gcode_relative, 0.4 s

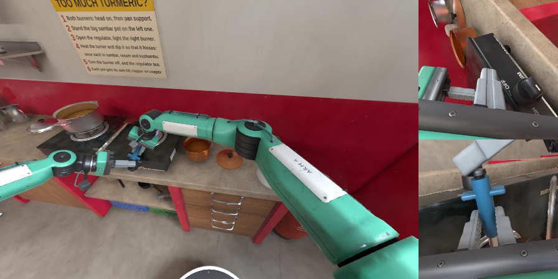R 607 327 907, 4 57 -82, 3 82 57, 20. L 535 325 901, 39 -78 -49, 9 56 -82, 0. Base. Head -1 40. Camera 140 2 1368, 76 -2 -65, -2 -100 0

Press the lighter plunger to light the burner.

T1 G91 G1 X-4.8 Y-10.4 Z27.4 A0.0 B0.1 C-2.0 S0.0
T2 G91 G1 X-29.0 Y8.0 Z1.3 A1.4 B-1.3 C0.2 S15.0
